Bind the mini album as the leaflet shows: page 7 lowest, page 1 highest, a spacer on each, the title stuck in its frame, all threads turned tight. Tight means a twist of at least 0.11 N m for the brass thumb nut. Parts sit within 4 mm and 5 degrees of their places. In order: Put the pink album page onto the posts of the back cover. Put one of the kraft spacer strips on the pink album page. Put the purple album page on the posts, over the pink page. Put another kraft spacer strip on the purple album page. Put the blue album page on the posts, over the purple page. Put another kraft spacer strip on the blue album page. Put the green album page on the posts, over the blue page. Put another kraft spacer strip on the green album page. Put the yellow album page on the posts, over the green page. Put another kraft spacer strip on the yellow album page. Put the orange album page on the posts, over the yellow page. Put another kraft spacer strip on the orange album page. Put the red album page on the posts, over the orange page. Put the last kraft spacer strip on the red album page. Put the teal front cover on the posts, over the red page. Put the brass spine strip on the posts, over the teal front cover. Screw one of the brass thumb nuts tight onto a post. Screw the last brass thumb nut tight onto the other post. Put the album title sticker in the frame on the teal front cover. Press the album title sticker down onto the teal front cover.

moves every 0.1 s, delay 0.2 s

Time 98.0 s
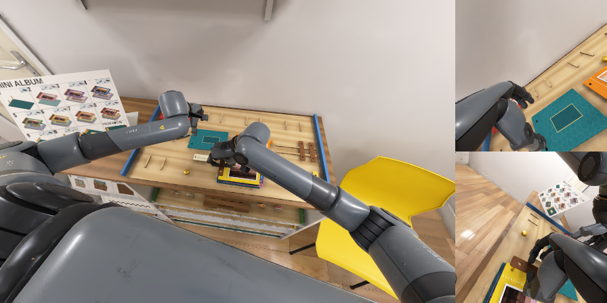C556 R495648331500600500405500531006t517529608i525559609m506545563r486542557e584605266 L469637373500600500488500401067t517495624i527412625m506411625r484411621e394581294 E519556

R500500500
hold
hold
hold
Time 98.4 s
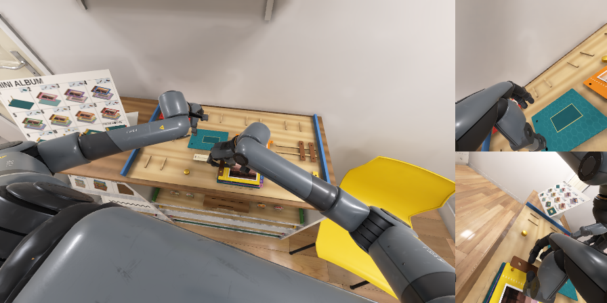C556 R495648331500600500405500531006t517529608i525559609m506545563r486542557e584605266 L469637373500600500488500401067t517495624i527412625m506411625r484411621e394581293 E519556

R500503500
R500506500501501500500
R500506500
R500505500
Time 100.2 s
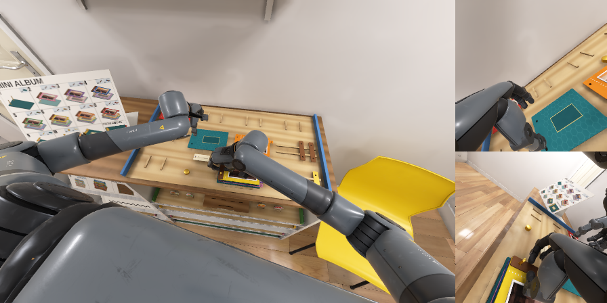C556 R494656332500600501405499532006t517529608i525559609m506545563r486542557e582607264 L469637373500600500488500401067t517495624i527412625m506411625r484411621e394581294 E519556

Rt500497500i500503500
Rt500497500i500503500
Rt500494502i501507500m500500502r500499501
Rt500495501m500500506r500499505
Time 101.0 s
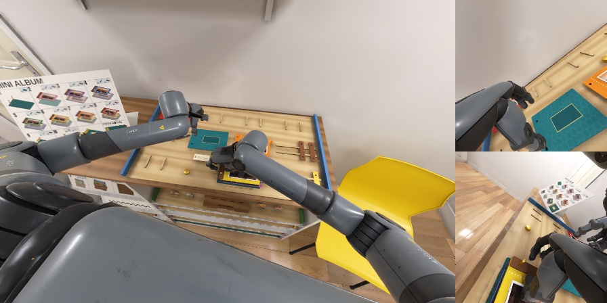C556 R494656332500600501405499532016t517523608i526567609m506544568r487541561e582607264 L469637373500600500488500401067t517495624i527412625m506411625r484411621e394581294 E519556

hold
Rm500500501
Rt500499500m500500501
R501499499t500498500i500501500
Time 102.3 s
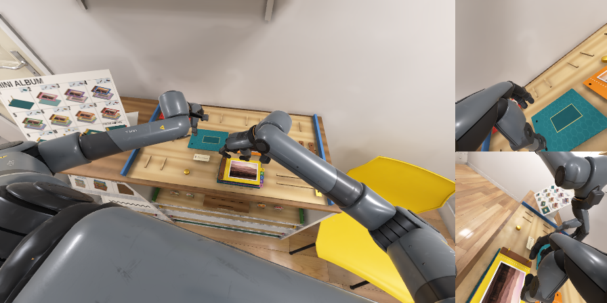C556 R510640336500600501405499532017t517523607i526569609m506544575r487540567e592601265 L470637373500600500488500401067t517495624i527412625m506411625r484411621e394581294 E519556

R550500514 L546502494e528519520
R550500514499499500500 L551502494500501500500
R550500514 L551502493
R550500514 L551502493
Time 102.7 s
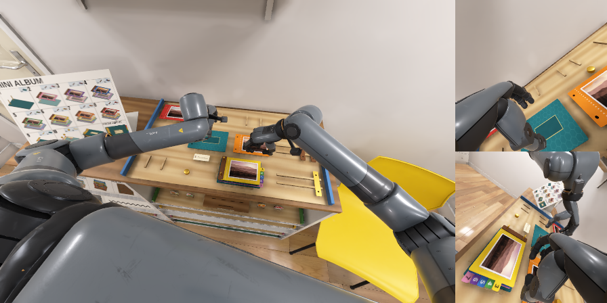C556 R532640342500600501405499532016t517523607i526569609m506544575r487540567e601597261 L487638371500600500488500401067t517495624i527412625m506411625r484411621e403588300 E519556

R550499513 L551501493
R550499513 L550502493e541511517
R550500513 L550503493e541508515
R549501513 L548509494e541508511
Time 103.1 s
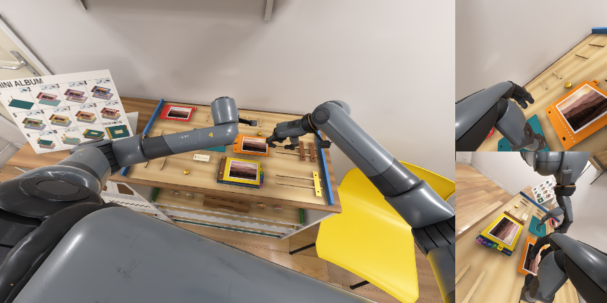C556 R554640348499600500405499531016t517523607i526569609m506544575r487540567e606592259 L509639368500600500487500401067t517495624i527412625m506411625r484411621e419596307 E519556

R548503513 L543516495
R542515512 L528522496
R533527509 L512523498
R519530505 L502518499
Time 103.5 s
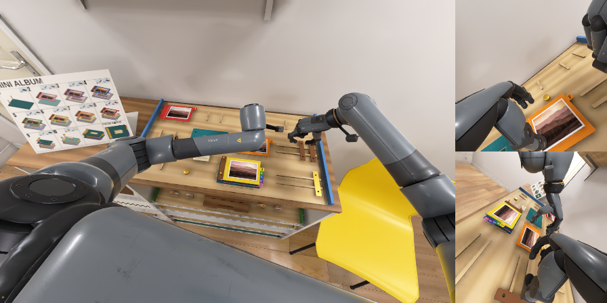C556 R575641354499600500405499531016t517523607i526569609m506544575r487540567e607588261 L528644366499600500487500401067t517495624i527412625m506411625r484411621e437600312 E519556

R505526502 L499510500
R500518500 L499504500
R500511499
L500500499
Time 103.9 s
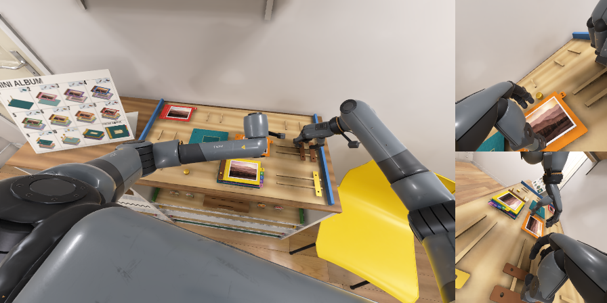C556 R582653356499600500405499531016t517523607i526569609m506544575r487540567e604589264 L530650365500600500487500401067t517495624i527412625m506411625r484411621e441602311 E519556

R500502500
hold
hold
hold
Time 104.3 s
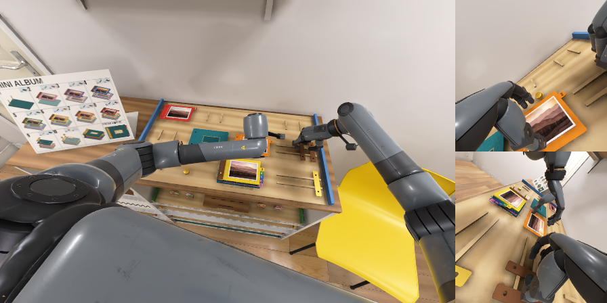C556 R582655356500600500405500531016t517523607i526569609m506544575r487540567e603590265 L530650365500600500487500401067t517495624i527412625m506411625r484411621e440602311 E519556

L500500500
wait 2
L500506500
L500511500
L499513500
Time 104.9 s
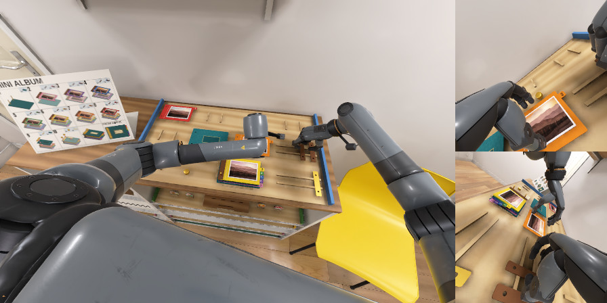C556 R582655356500600500405500531016t517523607i526569609m506544575r487540567e603590265 L530651365500600500487500401067t517495624i527412625m506411625r484411621e440602311 E519556

L500512499
L500510499
L500506500
hold
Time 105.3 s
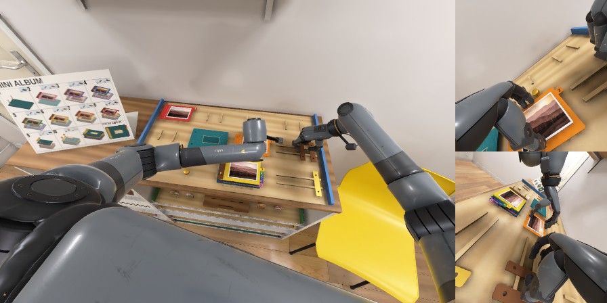C556 R582655356500600500405500531016t517523607i526569609m506544575r487540567e603590265 L530656365500600500487500401067t517495624i527412625m506411625r484411621e441604310 E519556

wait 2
Lt500496500i500503500m500505500r500505500
Li499509500
Lm500505500
Lt500496500i500503500m500505500r500505500
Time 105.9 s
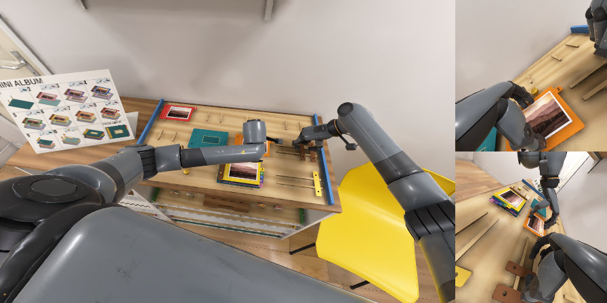C556 R582655356500600500405500531016t517523607i526569609m506544575r487540567e603590265 L530657365500600500487500401066t516495624i527412625m506412625r484412621e441604309 E519556

Lt500496500i500502500m500505500
Lt500496500m500501500
Lt500498500r500504500
Lt501493500i500504500m500502500
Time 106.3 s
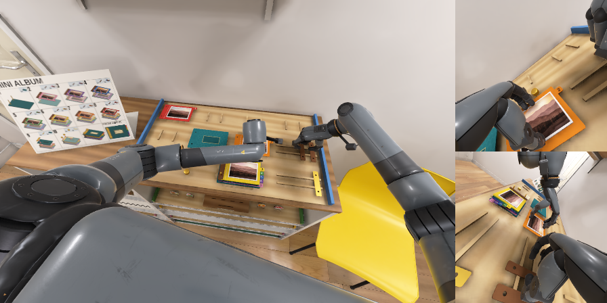C556 R582655356500600500405500531016t517523607i526569609m506544575r487540567e603590265 L530657366500600500487500401058t516491624i527418625m506416625r484418621e441604310 E519556

Lt501488499i500507499m500504499
Lt501486499
Lm500505499
hold
hold
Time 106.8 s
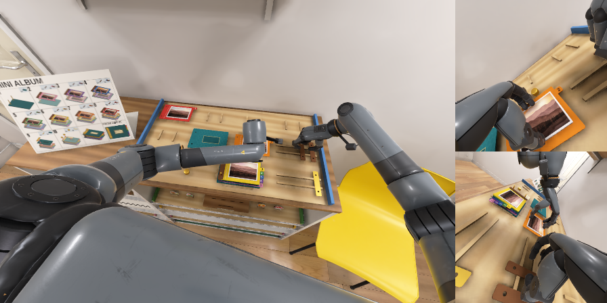C556 R582655356500600500405500531016t517523607i526569609m506544575r487540567e603590265 L530657366500600500487500401058t516491624i527418625m506415625r485422621e441604310 E519556

L499499500
L499495500
L500486500e498494505
L500478499
L497470493
L494465486
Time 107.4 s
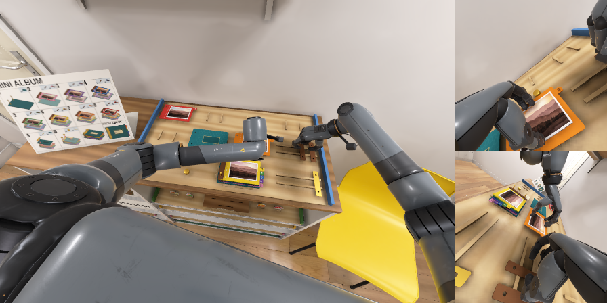C556 R582655356500600500405500531016t517523607i526569609m506544575r487540567e603590265 L530653365500600500487500401058t516491624i527418625m506415625r485422621e440603310 E519556

L489472475
L484484465e481502492
L482493460e478504488
L481499458e479506485
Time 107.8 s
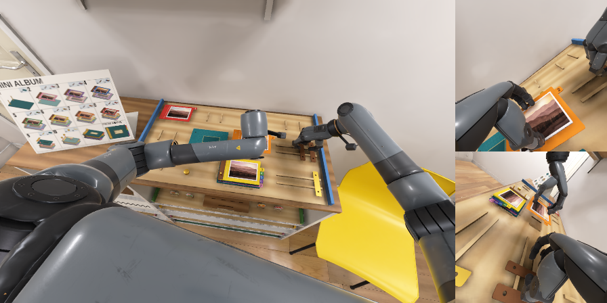C556 R582655356500600500405500531016t517523607i526569609m506544575r487540567e603590265 L526641357500600500487500401058t516491624i527418625m506415625r485422621e436602310 E519556

L481502457e479507484
L482503459e481506483
L486505468e485504486
L490508478
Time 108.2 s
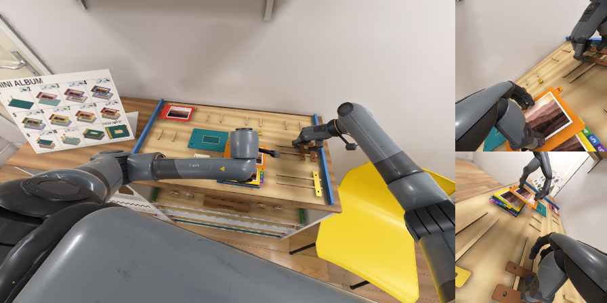C556 R582655356500600500405500531016t517523607i526569609m506544575r487540567e603590265 L518640340500600501487501401058t516491624i527418625m506415625r485422621e426604304 E519556

L495509488
L499507496
hold
L500502500
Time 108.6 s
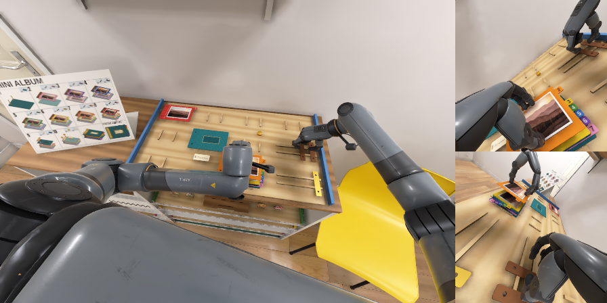C556 R582655356500600500405500531016t517523607i526569609m506544575r487540567e603590265 L515643332500600500487500401058t516491624i527418625m506415625r485422621e421605299 E519556

hold
hold
hold
R500510500500499500500
R500518500 L501501499500499500500
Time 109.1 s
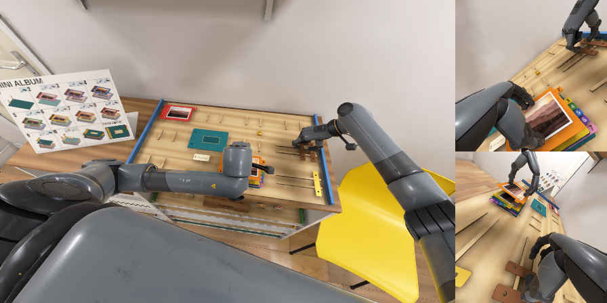C556 R582655356500600500405500531016t517523607i526569609m506544575r487540567e603590265 L515644331500600500487500401058t516491624i527418625m506415625r485422621e421606299 E519556

R500516500
R500509500 L500502500
R500504499 L499503500
L499503499
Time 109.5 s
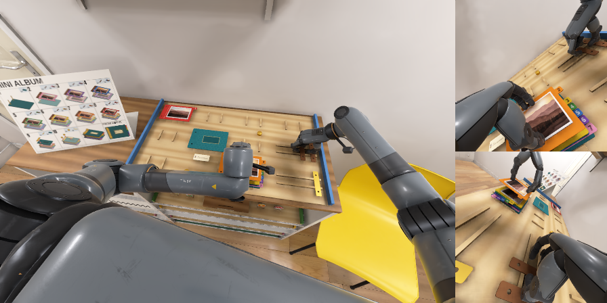C556 R582660356499600500405499530016t517523607i526569609m506544575r487540567e601592266 L515644331500600500488500401058t516491624i527418625m506415625r485422621e422606299 E519556

R500500500 L500503500
L500505500
L500506500
L500507500
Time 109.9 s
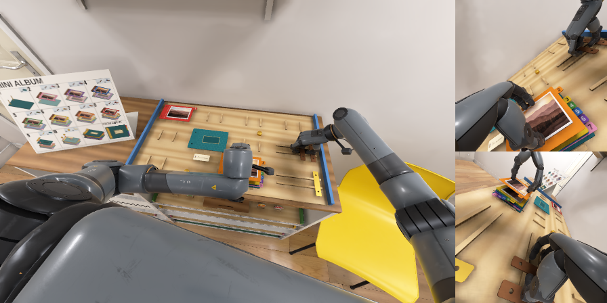C556 R582661356500600500405500530016t517523607i526569609m506544575r487540567e600592266 L515645331500600500488500401058t516491624i527418625m506415625r485422621e421606299 E519556

L500508500
L500509500
L500507500
L500505499
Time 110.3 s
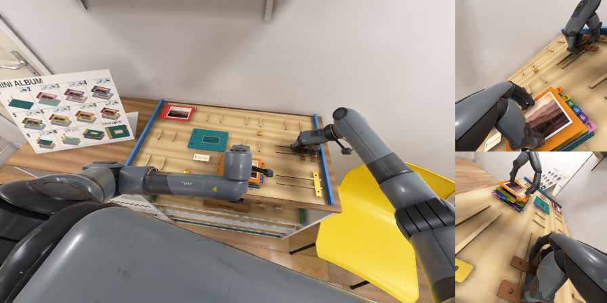C556 R582661356500600500405500530016t517523607i526569609m506544575r487540567e600592266 L515648331500600500488500401058t516491624i527418625m506415625r485422621e421607298 E519556

hold
hold
hold
Rt500504500i500495500 Lt502488500i500506500m500504500
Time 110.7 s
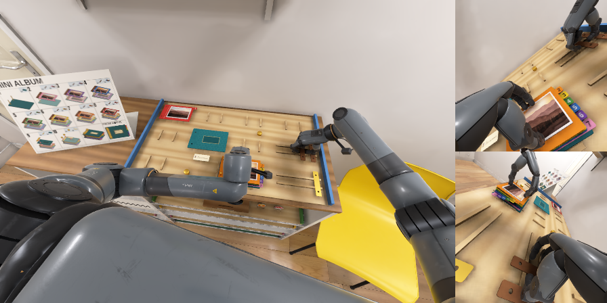C556 R582661356500600500405500530016t517523607i526569609m506544575r487540567e600592266 L515651331500600500488500401058t516491624i527418625m506415625r485422621e421607297 E519556

Lt501495500i500501500m500501500r500495500
Ri500495500 Lt501502500i500495500m500498500r499491500
Rt500503500i500495500 Lt501505500i501494500m500497500r499490500
Ri500495500 Lt501506500i501494500m500497500
Rt500502500i500495500 Lt500504500
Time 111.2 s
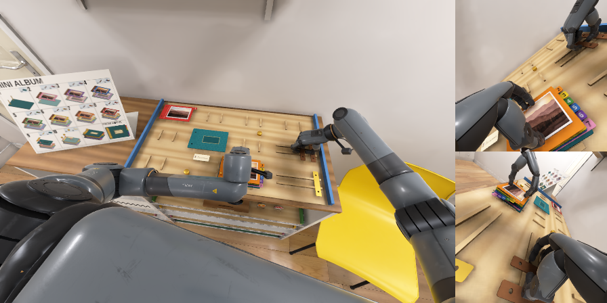C556 R582661356500600500405500530011t517527607i526564609m506544575r487540567e600592266 L515651331500600500488500401058t516490624i527417625m506414625r484418621e421607297 E519556

Rt500503500i500495500
Rt500501500i500499500
Rt500502499i500497498m500500499
Rt501505497i500495496m500500497r500500497
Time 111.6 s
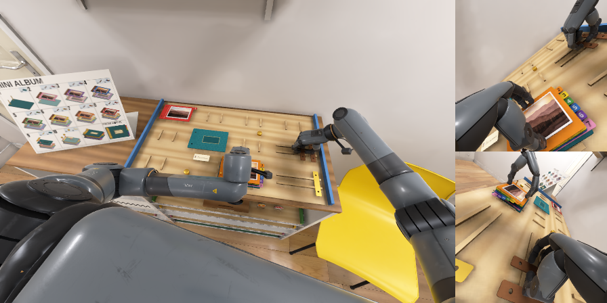C556 R582661356500600500405500530006t517529608i525559610m506544575r487540567e600592266 L515651331500600500488500401067t517495624i527412625m506411625r484412621e421607297 E519556

Rt501507497i500493496
Rm500500497r500500497
Rt501508497i499491496m500500497r500500497 L500500500
Rm500500497r500500497
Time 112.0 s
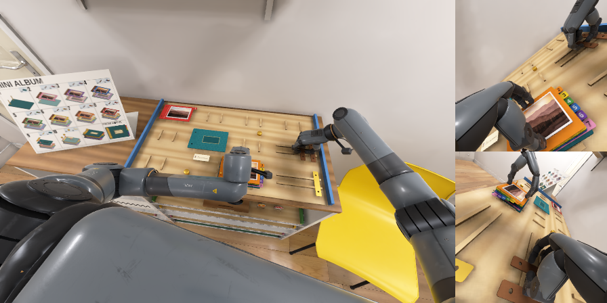C556 R582661356500600500405500530006t517529608i525559609m506544572r487540564e600592266 L515651331500600500488500401067t517495624i527411625m506411625r484412621e421607297 E519556

Rm500500497r500500497
hold
Rm500500497r500500497
hold
hold
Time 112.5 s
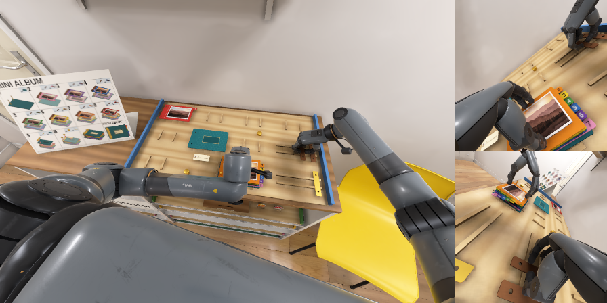C556 R582661356500600500405500530006t517529608i525559610m506544568r487540560e600592266 L515651331500600500488500401067t517495624i527411625m506411625r484412621e421607297 E519556

Rm500500497r500501498
hold
hold
Rm500501499r500502499
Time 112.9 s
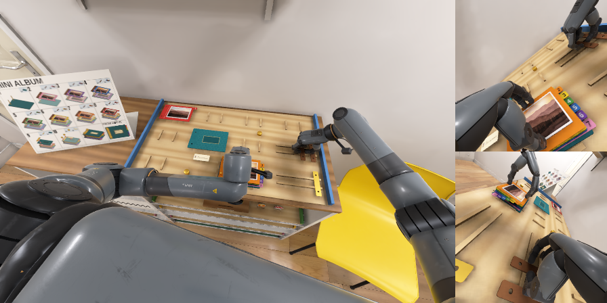C556 R582661356500600500405500530006t517529608i525559610m506544565r487541557e600592266 L515651331500600500488500401067t517495624i527411625m506411625r484412621e421607297 E519556

R500499500 L500497500
R500496500 L499486501
R500491500 L495477506e496492507
R500483500 L484474517e487485508
R496474499 L474478528e477481505
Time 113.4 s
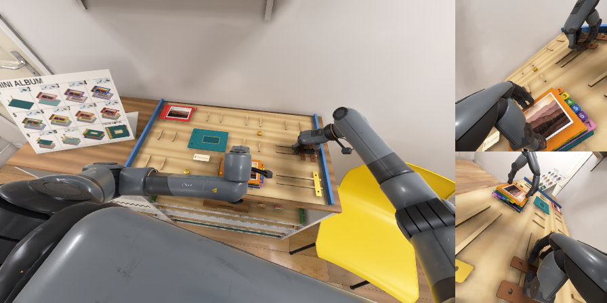C556 R582661356500600500405500530006t517529608i525559610m506545563r486543556e601592266 L515648331500600500488500401067t517495624i527411625m506411625r484412621e421607297 E519556

R486466496 L467487535e472478501
R474466493 L464496538
R462478489 L463499539
R454491487 L463499540
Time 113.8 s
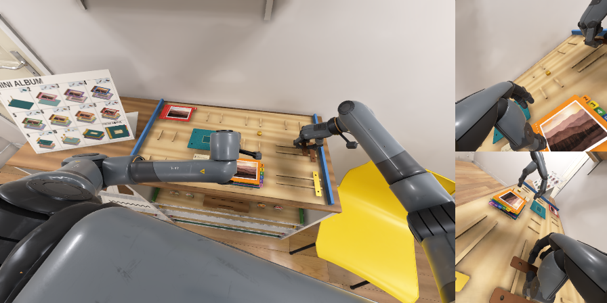C556 R579650355500600500405500530006t517529608i525559610m506545563r486543556e604590263 L505640342500600500488500401067t517495624i527411625m506411625r484412621e412599299 E519556

R450499486e499507493 L463500540
R450500487 L464500540
R450501486 L464500540500500500500
R450500485 L464499540e489480502
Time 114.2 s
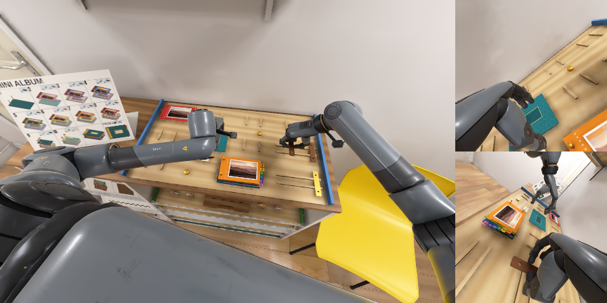C556 R561644350500600500405500530006t517529608i525559610m506545563r486543556e606592260 L489640360500600500488500401067t517495624i527411625m506411625r484412621e402590298 E519556

R450500485 L463499540
R450500486 L463499540
R449500486 L464500539
R449500486 L464499540
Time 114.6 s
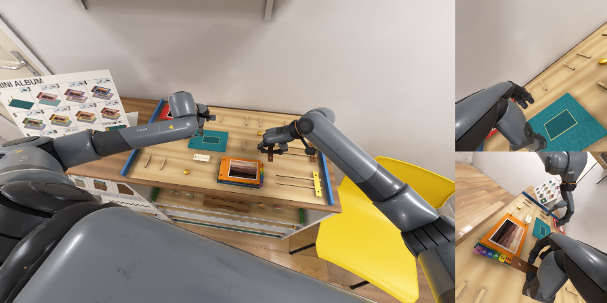C556 R539644343500600500405500530006t517529608i525559610m506545563r486543556e602596259 L473640377500600499488499401067t517495624i527411625m506411625r484412621e397582298 E519556

R450500486 L464499540
R450500486 L463500539
R450501485 L463500539
R454502486 L464501539
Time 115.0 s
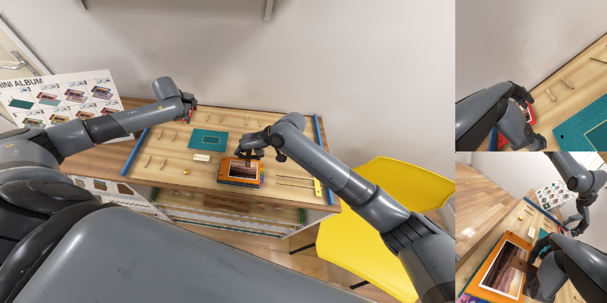C556 R517644337500600500405500530006t517529608i525559610m506545563r486543556e595601262 L457640395500600499487499401067t517495624i527411625m506411625r484412621e397578300 E519556

R464505490 L466508538500501501500
R476508493 L471516533
R489509497 L483522520
R497507499 L494523508
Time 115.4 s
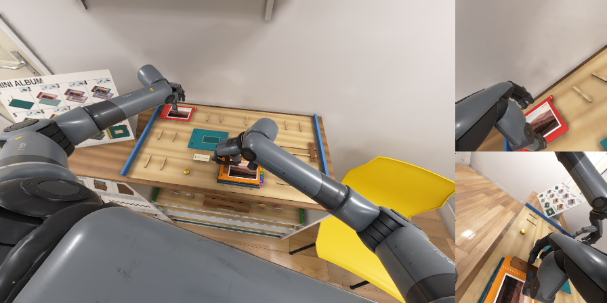C556 R498645332500600500405500530006t517529608i525559610m506545563r486543556e586604266 L441641412500600499487499401067t517495624i527411625m506411625r484412621e402578306 E519556

R500503499 L499517501e505505502
R500501499 L500509499
L500504499
R500500500500501500500
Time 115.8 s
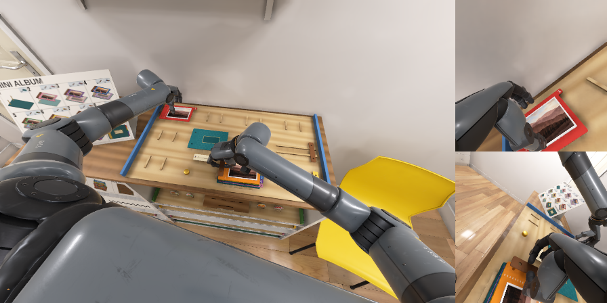C556 R494648331499600500405499530006t517529608i525559610m506545563r486543556e584605265 L436650417499600499486498401067t517495624i527411625m506411625r484412621e407581309 E519556

hold
hold
hold
hold
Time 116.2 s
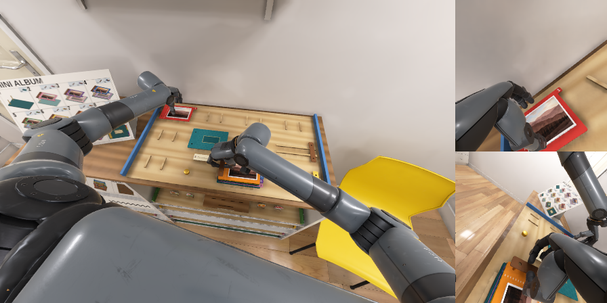C556 R495648331499600500405499531006t517529608i525559610m506545563r486543556e584606265 L436651417499600499487499401067t517495624i527411625m506411625r484412621e407581309 E519556

R500500501500500499500 L500510499
R500501501 L500518499501500500500
R500502501 L500517500
R500502501 L500509501
R500502500501500500500 L501504500
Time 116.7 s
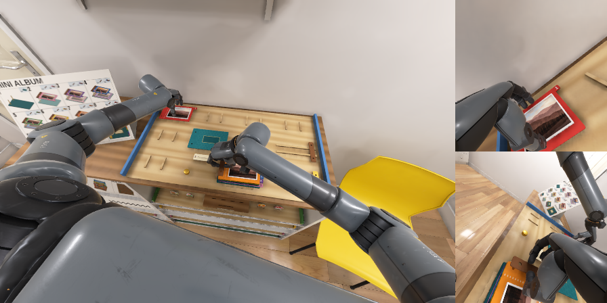C556 R495648331500600500405500531006t517529608i525559610m506545563r486543556e584605266 L436655417499600499487499401067t517495624i527411625m506411625r484412621e409583310 E519556

R500503499
R500504499 Lt500499500
R500505500
R500506500 Lt501499500
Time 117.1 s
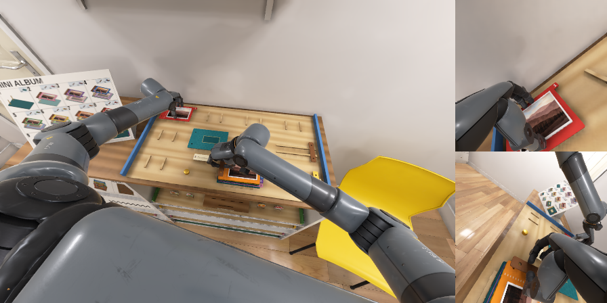C556 R495649331500600501405500531006t517529608i525559610m506545563r486543556e583606265 L436657417499600500487500401068t516495624i527411625m506411625r484412621e410584310 E519556

R500507500
R500507500
R501508500
R501507500
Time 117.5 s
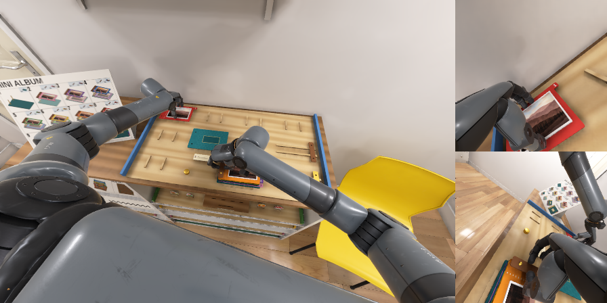C556 R494652331500600501405500531006t517529608i525559610m506545563r486543556e583606265 L436657417499600500487500401067t517495624i527411625m506411625r484412621e410584310 E519556

R500504500
hold
R500501500
hold
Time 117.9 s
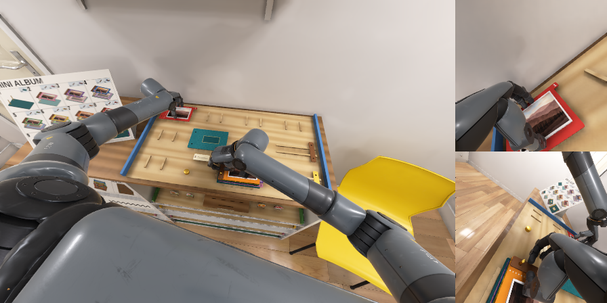C556 R495655331500600501405500531006t517529608i525559610m506545563r486543556e583607264 L436657417499600500487500401067t517495624i527411625m506411625r484412621e410584310 E519556

hold
Rt501506497i499494496 Lt500497500i500502500m500503500r500502500
Rt501502499i500498499 Lt500495500i500504500m500505500r500505500
Rt500499500i500501500
Rt500498500 Lt500495500i500499500m500499500r500505500
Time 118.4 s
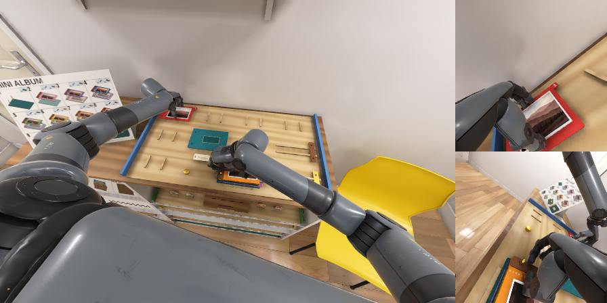C556 R495655331500600501405500531006t517529608i525559610m506545563r486543556e583607264 L436657417499600500487500401067t517495624i527411625m506411625r484412621e410584310 E519556

Rt500497500i500502500 Lt500495500r500504500
Rt500497500i500503500
Rt500495500i501508500m500499504r500499504 Lt500498500i500502500m500502500
Rt500498500m500500506r500497506 Lt501494500i500505500m500504500
